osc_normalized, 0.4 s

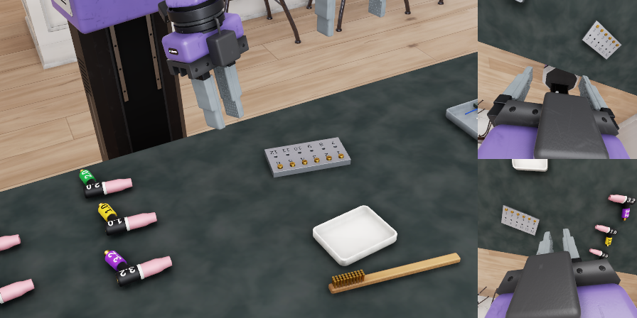R 567 -133 135, 21 6 -98, 17 -98 -3, 24. L 514 137 174, 0 0 -100, 0 -100 0, 94. Camera 1154 -466 574, -68 41 -61, 55 83 -6

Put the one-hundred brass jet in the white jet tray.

[0.132, 0.512, -0.206, 0.054, -0.252, 0.190, 0.49, 0.000, 0.000, 0.000, 0.000, 0.000, 0.000, -1.00]
